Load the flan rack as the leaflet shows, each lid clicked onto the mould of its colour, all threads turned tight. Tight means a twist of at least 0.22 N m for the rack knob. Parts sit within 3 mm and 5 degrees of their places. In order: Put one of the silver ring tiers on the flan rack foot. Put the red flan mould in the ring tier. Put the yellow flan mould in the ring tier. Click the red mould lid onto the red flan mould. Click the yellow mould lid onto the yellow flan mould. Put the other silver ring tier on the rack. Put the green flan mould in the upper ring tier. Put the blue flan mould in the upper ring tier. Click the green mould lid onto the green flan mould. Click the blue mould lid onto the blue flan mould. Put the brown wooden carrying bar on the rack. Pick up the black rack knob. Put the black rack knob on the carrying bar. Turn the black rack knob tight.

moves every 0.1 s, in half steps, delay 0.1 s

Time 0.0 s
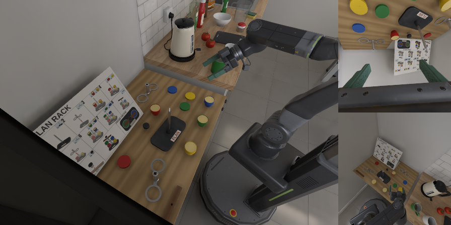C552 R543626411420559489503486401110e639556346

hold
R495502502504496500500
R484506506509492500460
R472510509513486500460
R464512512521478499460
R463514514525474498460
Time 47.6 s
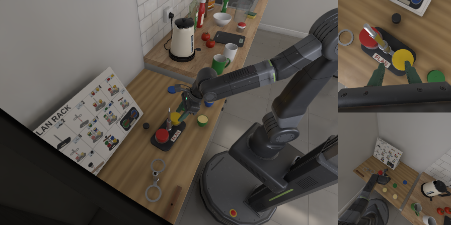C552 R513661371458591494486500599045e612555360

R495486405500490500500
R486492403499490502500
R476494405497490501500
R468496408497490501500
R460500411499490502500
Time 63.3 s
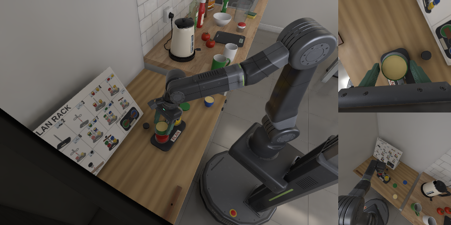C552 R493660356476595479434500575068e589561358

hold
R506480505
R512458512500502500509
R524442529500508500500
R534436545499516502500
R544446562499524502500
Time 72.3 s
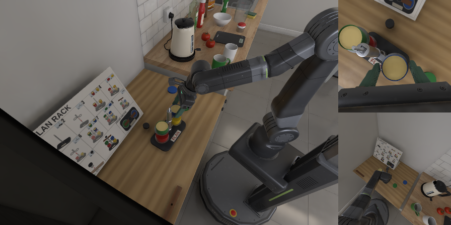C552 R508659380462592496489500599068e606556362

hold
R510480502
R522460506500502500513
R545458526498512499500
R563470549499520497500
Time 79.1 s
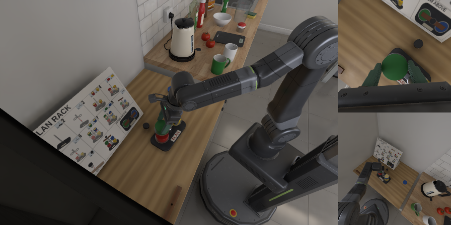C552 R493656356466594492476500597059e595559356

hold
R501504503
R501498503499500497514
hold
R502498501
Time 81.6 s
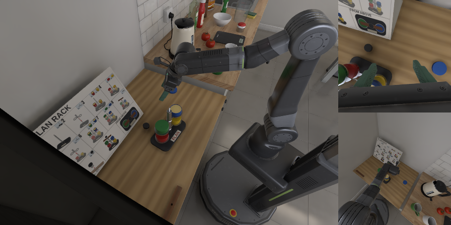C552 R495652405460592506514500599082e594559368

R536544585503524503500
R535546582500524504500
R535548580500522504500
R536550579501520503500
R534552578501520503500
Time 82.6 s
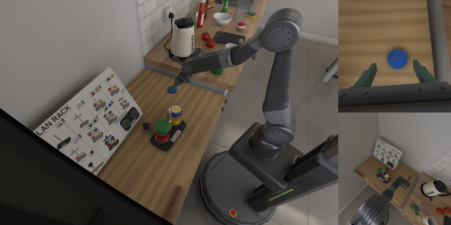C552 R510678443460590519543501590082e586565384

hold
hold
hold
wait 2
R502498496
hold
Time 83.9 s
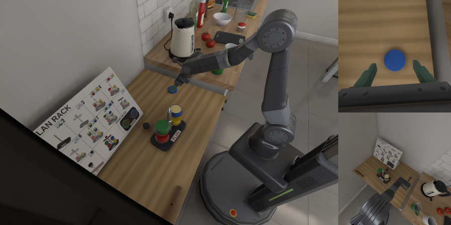C552 R509681444460590519543500590082e582567386

R489528506
R492522503500500500460
R495512502500500500460
R497504501502500501460
hold
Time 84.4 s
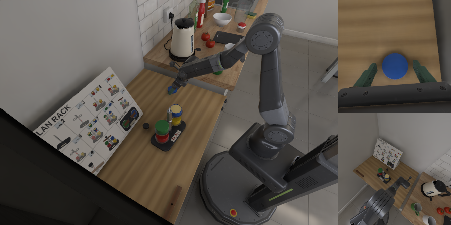C552 R506688446460590519543500590077e577570388

R503500499500500500460
R503500499500500500490
R503500499500500500490
R503500499500500500490
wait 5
R502478496500498500500
R502454490500496500500
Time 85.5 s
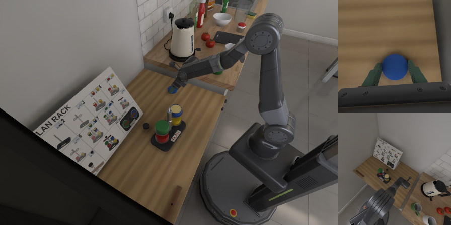C552 R506686445460590519543500591058e578569388

R504432469500490500500
R506424445500484500500
R508424426500480500500
R508430416500476500500
R507436409498474499500
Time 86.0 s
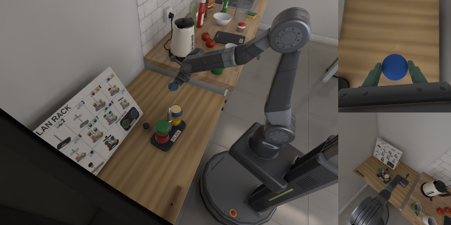C552 R507667430457589513528499596058e593561376

R506440406498472499500
R504442405499472502500
R505446403499474502500
R507452400498474499500
R506458397498474499500
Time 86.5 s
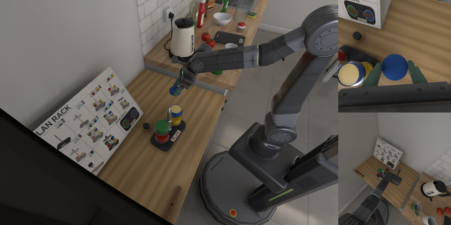C552 R508652403455589502503499600058e608556365

R504472401500478500500
R503486409500484500500
R501500428498490499500
R500510452498494499500
R500508476
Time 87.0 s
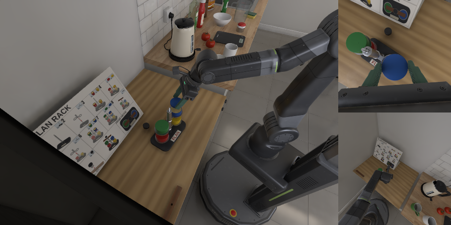C552 R509649381456590496489499599058e614555361

hold
hold
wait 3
R501500503
hold
hold
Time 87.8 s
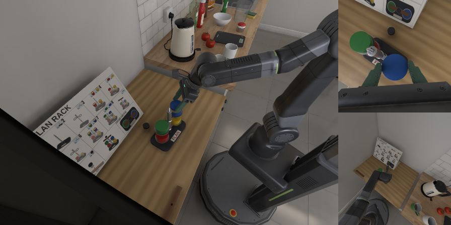C552 R509649380456590496489500599058e614555361

R500500500
hold
R502502501
R502510501
R500520500
R500522500
R500518500
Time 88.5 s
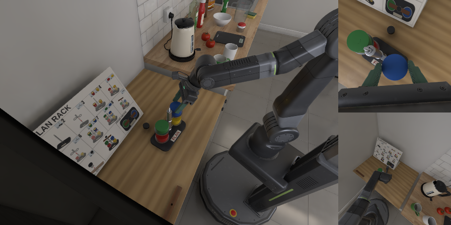C552 R508653380456590496489500599058e612555361

R500514500
R502512501
R502512501
R502514501
R502514501
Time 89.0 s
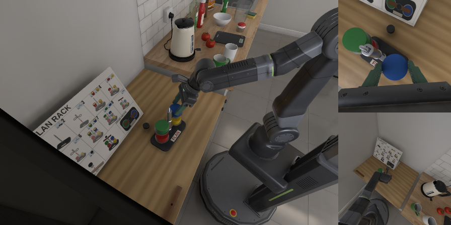C552 R508656380455589495489500599058e611555361

hold
hold
R502504501
R502498501501500498514
hold
R502498501
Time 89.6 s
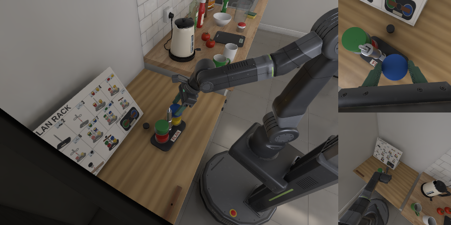C552 R508656380455589496489499599058e611555361

hold
hold
hold
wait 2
R511482501
R521462497500498500474
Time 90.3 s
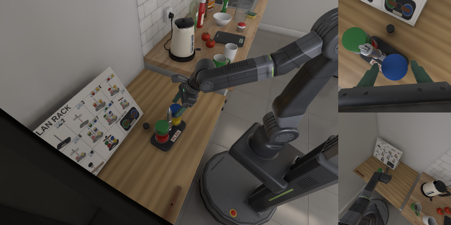C552 R509655380456590496489499599072e612555361

R529452471502490496500
R531458442503484493500
R525478417506480492500
R516500404507476490500
R505514399508472488500
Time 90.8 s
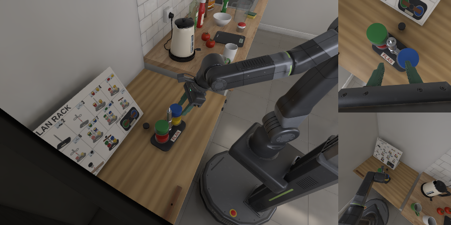C552 R515646366461592494476496597046e622554360

R499520398508470488500
R494526398506470487500
R491528401506468487500
R487530404509468486500
R485530405508468488500
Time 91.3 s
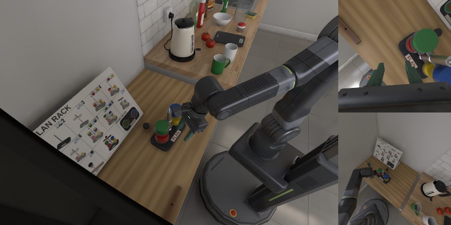C552 R514653338475596492449493586046e609556354

R484534407506468487500
R483536408507468485500
R483538408508468488500
R483538408508470488500
R484540411507472490500
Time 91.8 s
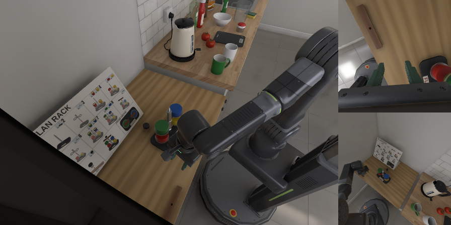C552 R509663311489599495425495566046e591562339

R482546415505474489500
R486546421504476491500
R488546431503480493500
R496536447503486495500
R498526466502492496500
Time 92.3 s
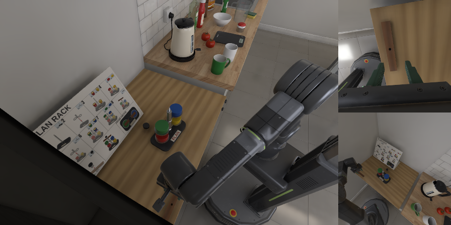C552 R504676288500600500411500546046e578573324

R500512485
hold
hold
hold
R499512502
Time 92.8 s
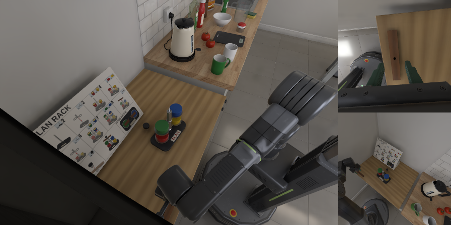C552 R504678286500600500411500545046e577574322

R499526502
R502536501
R502538501
R501532503
R501524503500500500460
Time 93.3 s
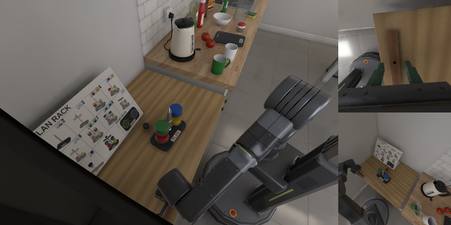C552 R504686286500600500411500545046e574577320

R502514501499500502460
R502506501499500502460
R501502503500500500465
hold
hold
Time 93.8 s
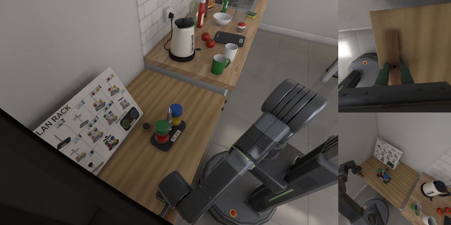C552 R504689286500600500411500545024e573577319

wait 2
R500478504
R501454512
R503432532500502500500
R503422554500504500500
R504420572500504500500
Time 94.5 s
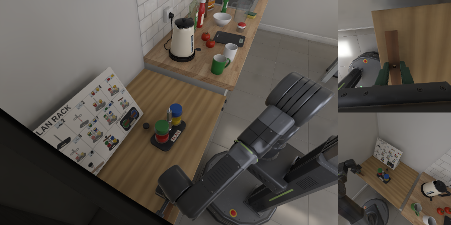C552 R504678291500600500411500546024e579571326

R505424579500504500500
R503428583500504500500
R502430585501504498500
R502432587503506499500
R501434589502506501500
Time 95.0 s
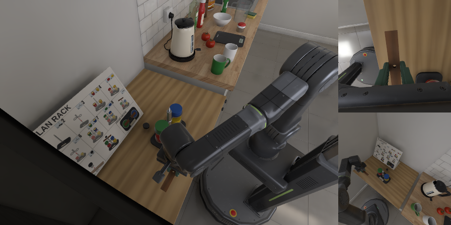C552 R505658313500600499413500550024e588563340

R500436590500506500500
R498438590
R497440591502504501500
R496444593502504501500
R497452598
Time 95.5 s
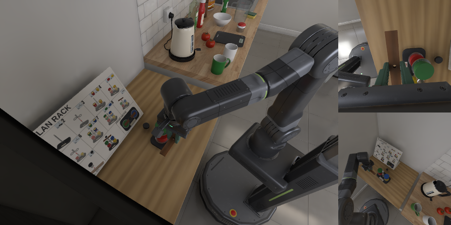C552 R505640338499600500416500554024e595559351

R493462600500502500500
R489480599
R488498592
R490512568
R492518545
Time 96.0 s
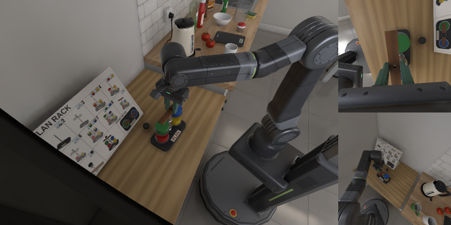C552 R502635366500600499416500555024e593559357

R497512521
hold
R503498499
R502498501
R502500501
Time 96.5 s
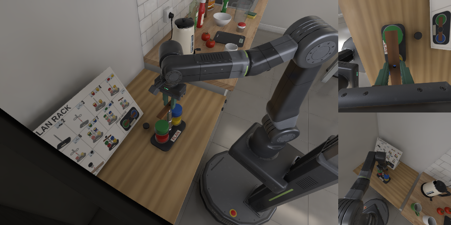C552 R501637368499600500416500555024e592560358

R502504501
R503506499
R504508500
R504510502
R502510501
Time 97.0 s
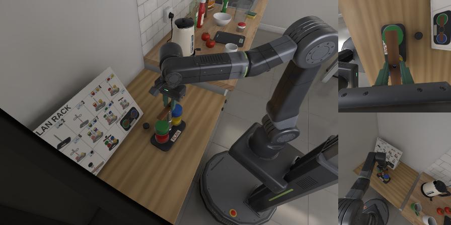C552 R501639368499600500416500555024e592560358

R502510501
R502508501
R502508501
R502510501
R504510502
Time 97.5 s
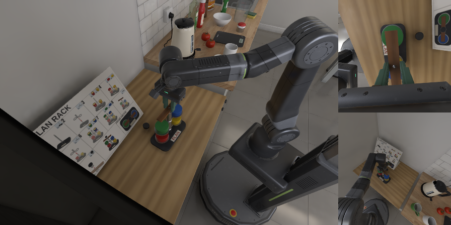C552 R501643368499600500416500555024e591560358

R504510502
R502510501
R502508501
hold
hold
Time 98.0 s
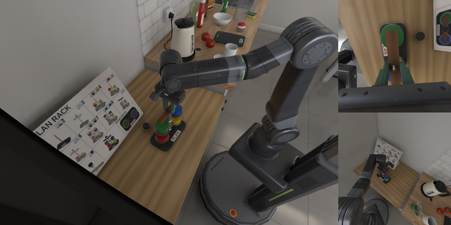C552 R501645368499600500416500555024e590560358

R503500499500500500513
hold
hold
hold
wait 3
R504476502
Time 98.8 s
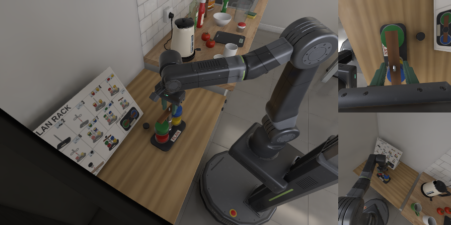C552 R501645368500600500416500555037e590560358

R497456505500498500519
R474448519500488500500
R446456530500478500500
R430494536500470500500
R428538532500466500500
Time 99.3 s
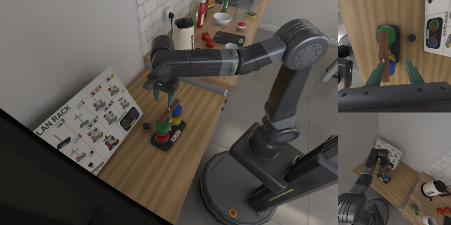C552 R491635374500600500409500541056e582564359

R437568521500464500500
R451582510502464501500
R463590503502464501500
R469594496500464500500
R473592492499468502500
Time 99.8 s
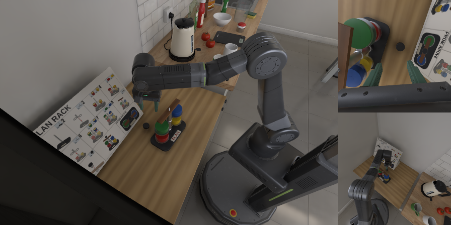C552 R477659377501600500400501508056e564574360

R478584490501474503500
R486564491501482503500
R493544492500488500500
R497520497
hold
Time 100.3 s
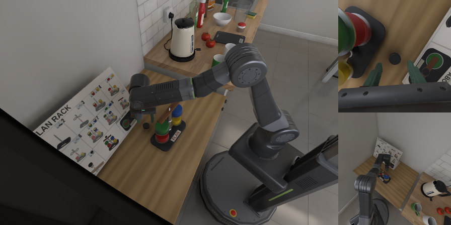C552 R473675375501600500400501492056e556580359

hold
R504498500499500502500
hold
R502508501
R502528501
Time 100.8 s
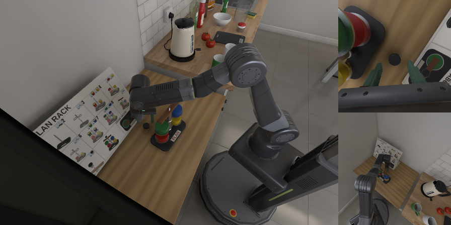C552 R473676375500600500400500492056e556580359

R503540499
R503538499
R504528500500500500460
R504514500500500500460
R503504499500500500460
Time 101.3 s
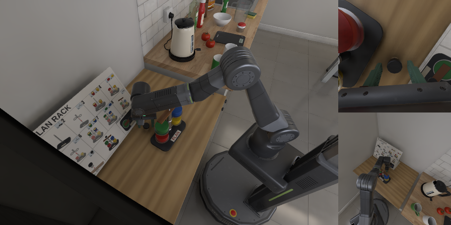C552 R473684375500600500400500492056e553582359

hold
R502498501500500500460
R502498501500500500490
R503498499500500500490
R503498499500500500490
hold
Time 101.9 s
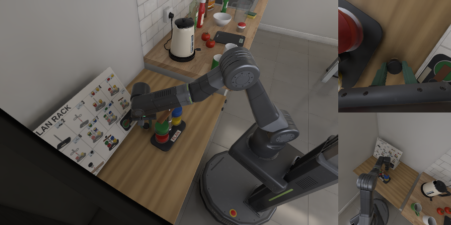C552 R473685375500600500400500492033e553582359

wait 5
R504496500
hold
hold
hold
R503478499500498500500
R504454500500494500500
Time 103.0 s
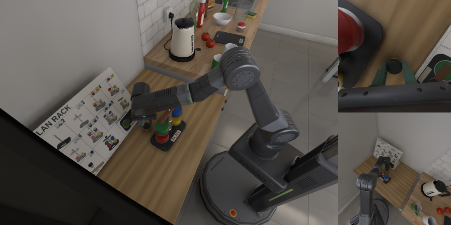C552 R473683374501600500400501491033e554582359

R509430500501484503500
R516414499500474500500
R521410499500468500500
R523416498500466500500
R526420497500464500500
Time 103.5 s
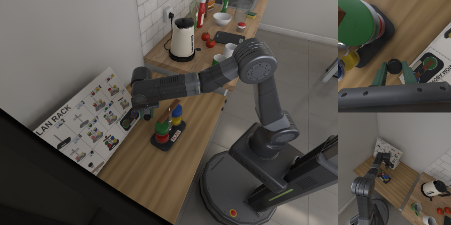C552 R477661374500600500406500467033e564574359

R530424496500464500500
R534428494501466498500
R536430493501466498500
R544430492500466500500
R551432490500466500500
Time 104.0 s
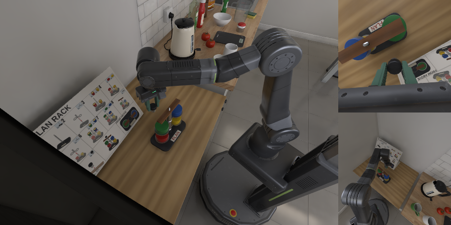C552 R486641372500600500422500438033e577566359

R560442486500468500500
R565456484498472499500
R560478486498480499500
R544496490501488498500
R522502495501494498500
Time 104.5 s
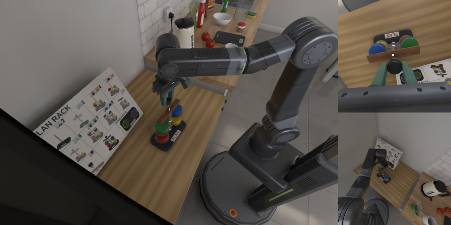C552 R501632368500600500438500421033e592560358

R507500499
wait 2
R502500501
R502504501
R502508501
R502510501
